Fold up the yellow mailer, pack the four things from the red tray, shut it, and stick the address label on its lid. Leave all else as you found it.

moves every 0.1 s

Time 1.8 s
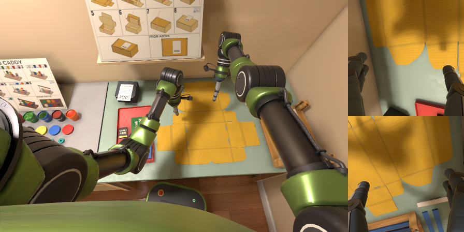C562 R554679386500600500523500597126t500425646i512574647m488574647e556593322 L506693375522588543483547413126t500575645i512426647m488426647e460649288

R500498496 L500499499
B499497502
B495489506
B490478513
B485467519
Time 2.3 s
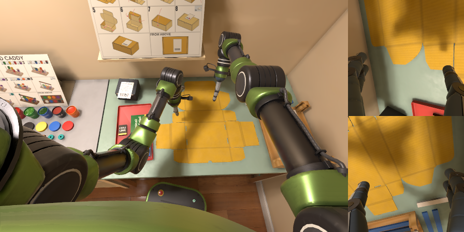C562 R555679385500600499523500597126t500425646i512574647m488574647e557593320 L507693374523588542483546413126t500575645i512426647m488426647e461649288

B481458523
B478450527
B476445531
B475442533
B475441533
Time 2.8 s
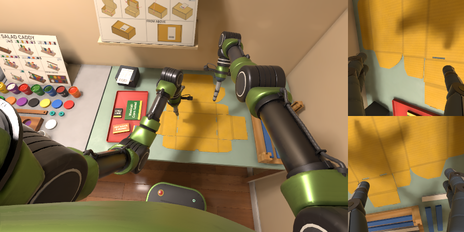C562 R554679386500600500523500597126t500425646i512574647m488574647e554593323 L506693375522588543483547413126t500575645i512426647m488426647e458649291

B476442533
B477446531
B479452528
B482459523
B486468518
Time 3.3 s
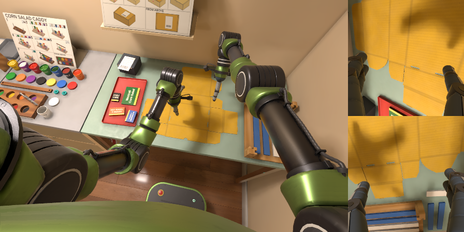C562 R554679386500600500523500597126t500425646i512574647m488574647e554593323 L506693375522588543483547413126t500575645i512426647m488426647e458649291

B490478513
B495489507
hold
hold
hold
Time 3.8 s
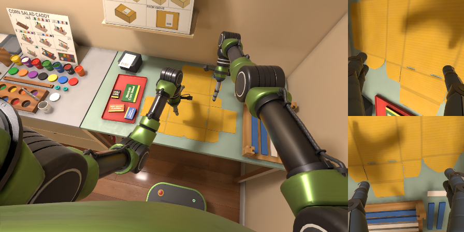C562 R554679386500600500523500597126t500425646i512574647m488574647e556593321 L506693375522588543483546413126t500575645i512426647m488426647e460649288

hold
hold
hold
hold
hold
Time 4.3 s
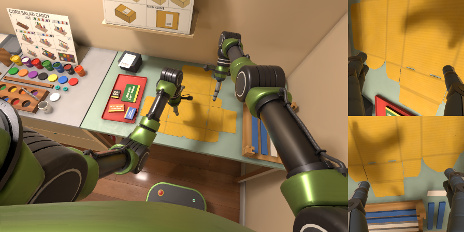C562 R554679386500600500523500597126t500425646i512574647m488574647e555593322 L506693375522588543483547413126t500575645i512426647m488426647e460649289

hold
hold
Lt500505498i500495498m500495498
Lt500515492i500485492m500485492
Lt500523485i500477486m500477486
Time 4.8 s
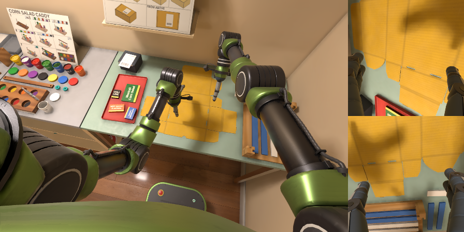C562 R554679386500600500523500597126t500425646i512574647m488574647e556593321 L506693375522588543483547413126t500584641i512417643m488417643e460649288

Lt500522483i500477484m500477484
Lt500515488
hold
hold
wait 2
Rt500494497i500506497m500506497
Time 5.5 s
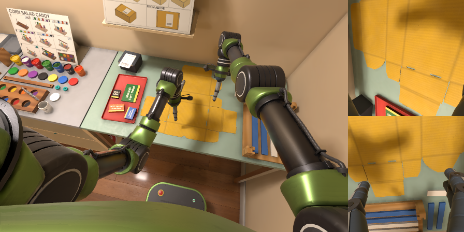C562 R554679386500600500523500597126t500425646i512574647m488574647e556593321 L506693375522588543483547413126t500603626i512399630m488399630e460649288

Rt500485492i500516492m500516492
Rt500477485i500524486m500524486
Rt500478484i500523485m500523485
Rt500485488i500515488m500515488
hold
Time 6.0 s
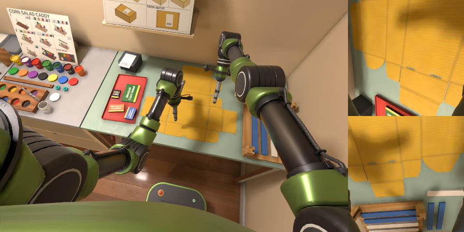C562 R554679386500600500523500597126t500398628i512601630m488601630e556593321 L506693375522588543483547413126t500603626i512399630m488399630e460649288

Ri500503497m500503497
hold
R502500498502500500500 L498500502t500499501i500500501m500500501
R509505506507500500500e505522491 L492503516501499501500t500498501i500499500m500499500
R517511512513500500500i500499501m500499501 L485507532502498502500t500498501
R524515513517501500500 L480509544503498503500t500496503i500503502m500503502
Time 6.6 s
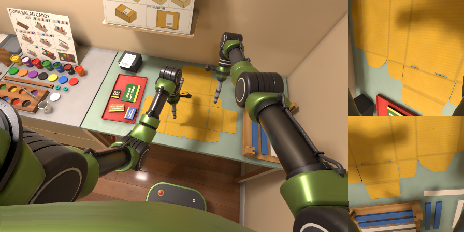C562 R557681389500600507523493597126t500397627i512603628m488603628e557600319 L504694380521587544483547413126t500601628i512398629m488398629e461647292

R527518512518501499500t500502501 L477510548503498503500i500504502m500504502
R528520511518501498500t500504504i500497503m500497503 L475510548503498503500t500496503i500502501m500502501
R528522511517500497500t500504503i500496503m500496503 L474510547503498503500t500491506i500505503m500505503
R529524509516500496500t500504503i500495503m500495503 L474510546503499503500t500499501i500500499m500500499
R530525507515500495500 L474510545503499503500t500495503i500505503m500505503
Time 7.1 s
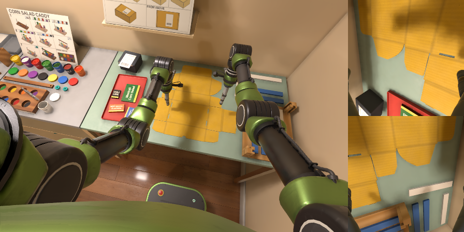C562 R570690395503595532523468592126t500402631i512598632m488598632e562617308 L493699402516586548484550415126t500594633i512404633m488404633e461639307

R530526504514500494500t500504502i500497501m500497501 L474510542503499503500t500501499i500503501m500503501
R530526502513500494500t500499499i500501499m500501499 L475509539504499503500t500496502i500503502m500503502
R529526500513500495500t500505503i500496502m500496502 L475508535504500503500t500502498i500501500m500501500
R526523499512500496500t500502501i500497501m500497501 L478507529504500502500t500501499
R517515498508500497500t500506504i500495503m500495503 L485504518
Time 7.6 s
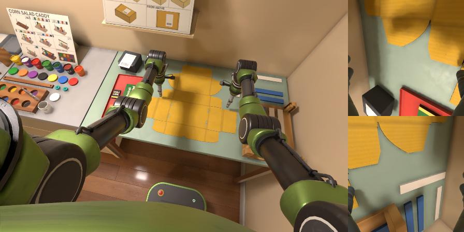C562 R583702397511586550519449584126t500406633i512594634m488594634e565626300 L482704420512584552482554418126t500594633i512407634m488407634e460628322

R508506498t500501500i500499500m500499500
Rt500499499i500501500m500501500
hold
hold
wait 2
R499498498 L500498498
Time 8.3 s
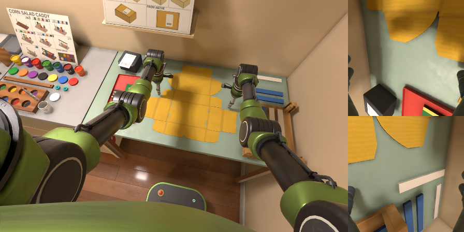C562 R585704397512584553518446582126t500406633i512594634m488594634e566627298 L481705422512584553482554418126t500594633i512407634m488407634e460625325

R499497497 L500497497
hold
hold
R500499498
hold
hold
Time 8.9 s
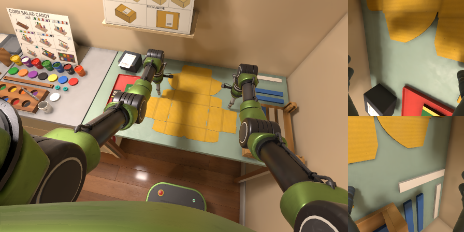C562 R585704396512584553519446582126t500406633i512594634m488594634e566628298 L481704422512584553482554418126t500594633i512407634m488407634e460626324

R500502499 L500502499
R500506499 L500506499
R500508499 L500508499
R500508498 L500507499
R500506498 L500506498
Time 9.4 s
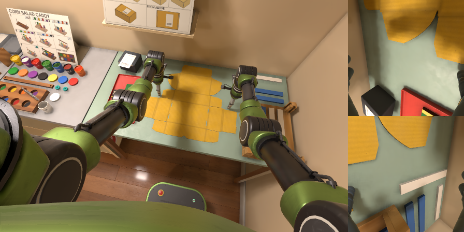C562 R585707397512584553519446582126t500406633i512594634m488594634e566626299 L481707422512584553482554418126t500594633i512407634m488407634e460624326

R500505498 L500505498
R500503491 L501504490
R500501480 L502501479
R500500470 L503500469
R499498465 L504499464
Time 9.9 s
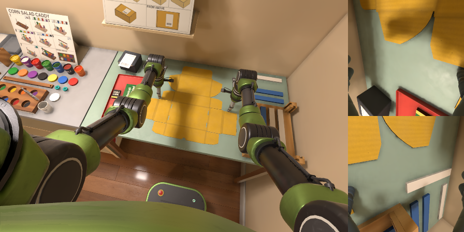C562 R585708391512584553519446582126t500407633i512594634m488594634e565632292 L481709417512584553482554418126t500594633i512407634m488407634e459631319

R499498465 L504498463
R499498465 L504498463
R499499466 L504499464
R499499467 L504500465
R499499474 L503499472t500501500
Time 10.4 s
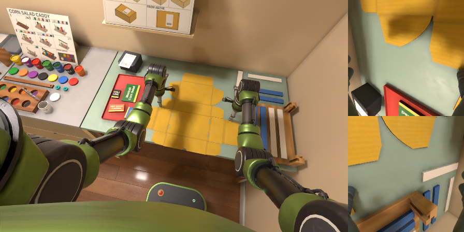C562 R585708377512584553518446582126t500407633i512594634m488594634e563643277 L483708401512584553482554418126t500594633i512407634m488407634e457643303

R500499484
L500499494t500501499
R500500499 L500500499t500501499
hold
hold
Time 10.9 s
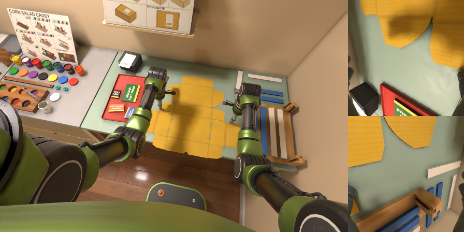C562 R585708373512584553519446582126t500406633i512594634m488594634e562645273 L484708398512584553482554418126t500595632i512407634m488407634e457645299

hold
hold
Rt500499500
hold
R500500500
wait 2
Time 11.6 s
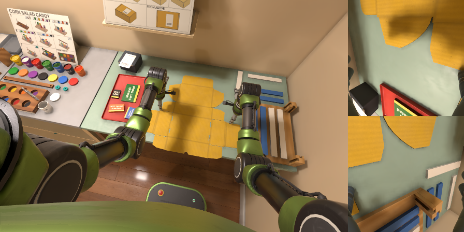C562 R585708373512584553519446582126t500405633i512594634m488594634e562645274 L484708398512584553482554418126t500595632i512407634m488407634e457645299

hold
R496494500500504501500 L502493492500497498500
R493488502500509503500t500502501i500497501m500497501 L504486484500494495500t500499501i500501501m500501501
R491483503499512504500t500503502i500496502m500496502 L506482476500491493500t500496502i500503502m500503502
R490482503499513504500t500504502i500496502m500496502 L507482472501489493500t500493505i500506504m500506504
R488483503498514505500t500506504i500495504m500495504 L508483469501488492500t500497502i500503502m500503502
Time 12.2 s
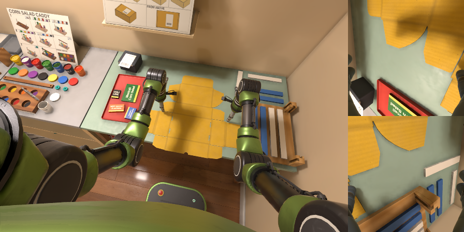C562 R582703374515585550531448580126t500408634i512590636m488590636e562644275 L485703391512583554494555417126t500592634i512410636m488410636e455648292

R487485503498515505500t500505504 L509485468501487492500t500496503i500503502m500503502
R487486502498515505500i500496503m500496503 L510487465501486491500t500488506i500509505m500509505
R487487502498516506500t500507505i500495504m500495504 L512489462502486491500t500496503i500504503m500504503
R486488502498516506500t500505504i500495504m500495504 L513491458502485491500t500498502i500503503m500503503
R485490501497516506500t500509505i500491505m500491505 L514493455502484491500t500503499i500499500m500499500
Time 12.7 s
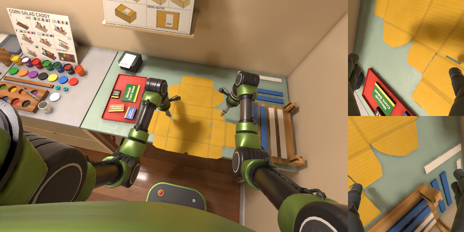C562 R576698376519588543553454571126t500416641i512584641m488584641e561643279 L490698375511580559519556419126t500584639i512416640m488416640e452653276

R484493500497517506500 L514495452502482491500t500492504i500507503m500507503
R484494500496517507500t500507504i500493504m500493504 L514497450502481490500t500497502i500505503m500505503
R484496500496518507500 L515499448502481490500t500498502
R484497500496518507500t500507502i500493502m500493502 L515501447502481490500t500500501
R483499500496518507500 L515503445502481490500t500497502i500503502m500503502
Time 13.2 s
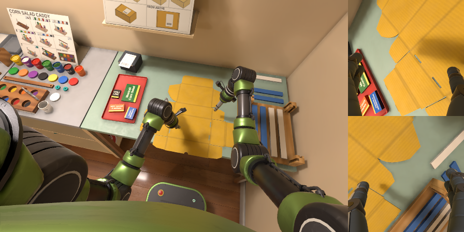C562 R569696376520592533575464556126t500425646i512574646m488574646e560641282 L496696354504577563549553431126t500582642i512420643m488420643e444655255

R482500500496518508500t500509500i500491500m500491500 L515505444501480489500t500495503i500504502m500504502
R482501500496518508500t500502501i500498501m500498501 L514507444500481489500t500495503i500504502m500504502
R482503499495518507500t500510502i500492502m500492502 L513509444500481489500t500495502i500504502m500504502
R481505498495518507500t500503500i500496500m500496500 L511512445500482488500t500494501i500503502m500503502
R480506498495517507500t500508499i500491499m500491499 L511514446500483487500i500507501m500507501
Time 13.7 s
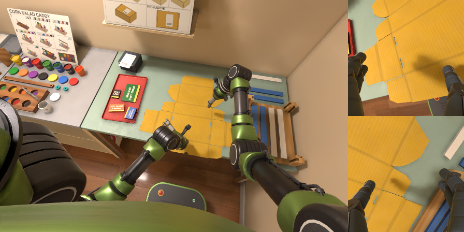C562 R561697377517596520591476534110t500437647i512564648m488564648e559639285 L502700329498577564575544450126t500574645i512425646m488425646e428652242

R480508498495517508500t500507498i500492498m500492498 L509517449499485487500t500495500i500507501m500507501
R480509499496517507500t500502500i500499500m500499500 L509519451499487487500t500495500
R480511498496517507500t500513501i500491501m500491501 L508523456499489487500t500495500i500505500m500505500
R480512498496517507500t500505500i500493500m500493500 L508526460499491487500t500494502i500505501m500505501
R480513497496517507500t500508499i500490499m500490499 L508528466499493487500t500497500i500502500m500502500
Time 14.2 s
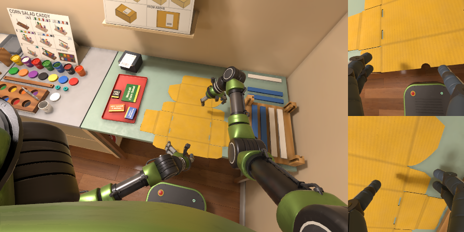C562 R552702376510599510599489510088t500448647i512553647m488553647e557639286 L506709309500578563590527467114t500566646i512435647m488435647e413648244

R480514497496516506500t500501499i500498499m500498499 L508530471499494487500t500494501i500504501m500504501
R480516496496515506500t500500499i500499500m500499500 L508532478500496488500t500485502i500511502m500511502
R480516496496514506500t500504499i500495500m500495500 L509533485502497489500t500499500i500501500m500501500
R481516495497513505500i500495500m500495500 L510533493503499490500t500492501i500507501m500507501
R483515495497512504500t500505500i500495500m500495500 L511531498503500492500t500508498i500495498m500495498
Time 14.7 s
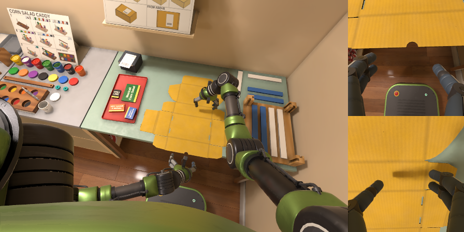C562 R543709375503600502599498487077t500452645i512546647m488546647e556639286 L510723300509576564596511473100t500557647i512441648m488441648e410647250

R489510496498508503500t500504500 L508521500502500495500t500507498
R495504498t500512500i500492500m500492500 L504510499
Rt500504500i500497500m500497500
Rt500499500i500500499m500500499
R500499499i500502500m500502500
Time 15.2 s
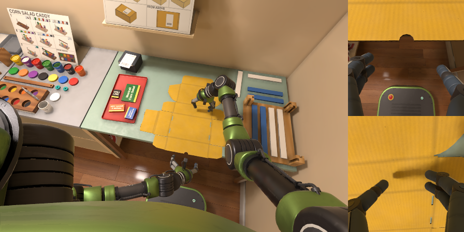C562 R540711374500600500598500480065t500459645i512541647m488541647e555639286 L512729300513575565596507473110t500564645i512437647m488437647e412648251

Ri500502500m500502500
hold
L500500499
L500500500
hold
hold
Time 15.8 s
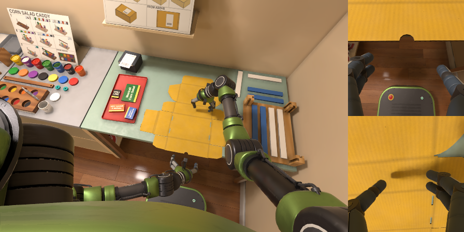C562 R540711374500600500598500480069t500456645i512543647m488543647e555639286 L512729300513575565596507473110t500564645i512437647m488437647e412648251

hold
R501509499 L502500505
R501517499 L503500511
R501520499 L504500516
R501516499 L504498516
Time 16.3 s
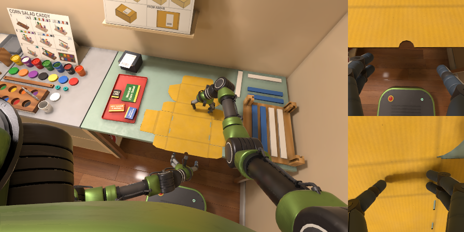C562 R540716374500600500598500480069t500456645i512543647m488543647e555638287 L513729304513575565596507473110t500564645i512437647m488437647e414649249

R501510499 L504492511501499499500
L503483506
L502473503502500499500
L501463504503500500500
L502455507505500500500
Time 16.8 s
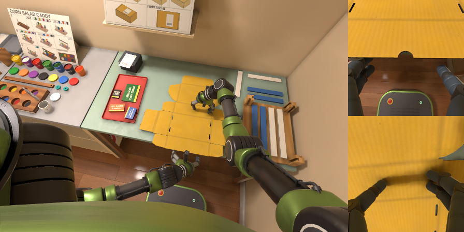C562 R540718375500600500598500480069t500456645i512543646m488543646e555637289 L514721308513573567596506474111t500564645i512436646m488437647e414648248

L502449510506500499500
L503446514507501499500
R500504498t500499501 L504446518507500499500i500501500
L505448524507500499500
Rm500500501 L506450529507500499500
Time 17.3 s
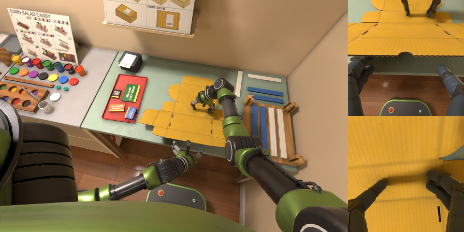C562 R540718375500600500598500480069t500457646i512543646m488543646e555637289 L515697315514566573596507475110t500564645i512437647m488437647e412647245

Ri500500501m500500501 L507454534507500499500
L507457538508500499500
Rt500498500 L508462541507500499500
L508466544507500500500i500499500
L509470545507500499500
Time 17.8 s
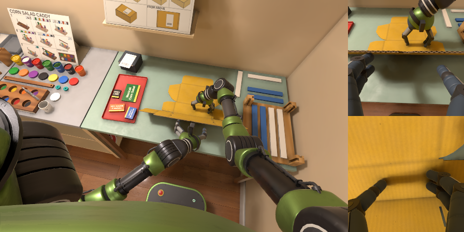C562 R540717375500600500598500480069t500457646i512543647m488543647e555637289 L519679332516558580597508475110t500564645i512438647m488437647e422650243

L508476541506500499500
L505486528504500500500
Ri500501500 L502494511
L498504489499500501500
L495513472497500501500
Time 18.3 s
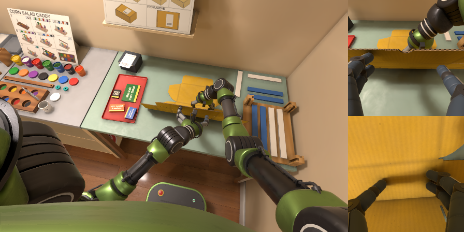C562 R540717375500600500598500480069t500456646i512543647m488543647e555637289 L521673342516554583597508476110t500564645i512437647m488437647e429652245

L492522460495500501500
Rt500498499m500501500 L491528455494500501500
L491534455493500501500
L492538457493501501500
L493542461493501501500i500500501
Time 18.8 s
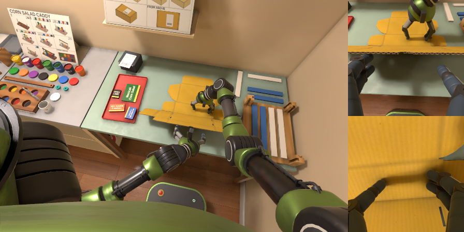C562 R540718375501600500598499480071t500455645i512543646m488543646e555637289 L517686324515561577597508475111t500564645i512437646m488437647e417649243

Rt500499501 L494545465493500501500
L495548470493500501500
L496551474493500501500i500501500
L497551481494500499500
L498549489494499496500
